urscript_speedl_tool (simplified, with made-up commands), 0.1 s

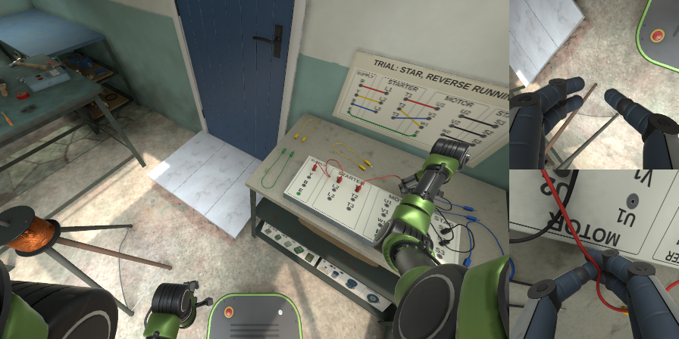R 599 700 422, -29 95 5, -94 -30 15, 0, tips 0 1 141, 12 -1 144, -12 0 144. L -220 855 84, -7 90 43, 16 44 -88, 22, tips 0 20 145, 12 -19 146, -12 -19 146. Base. Head 0 53. Camera 1551, 0 80 60, 100 0 0

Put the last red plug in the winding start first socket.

right: speedl(in_tool([-0.041, 0.013, -0.051, 0.00, 0.04, -0.12]), a=5)
right: rq_move(255)
right: set_thumb([0.000, 0.000, 0.000])
right: set_index([0.000, 0.000, 0.000])
right: set_middle([0.000, 0.000, 0.000])
left: speedl(in_tool([0.000, 0.000, 0.000, 0.00, 0.00, 0.00]), a=5)
left: rq_move(210)
left: set_thumb([0.000, 0.000, 0.000])
left: set_index([0.000, 0.000, 0.000])
left: set_middle([0.000, 0.000, 0.000])
set_base([0.000, 0.000, 0.00])
set_head([0.00, 0.00])
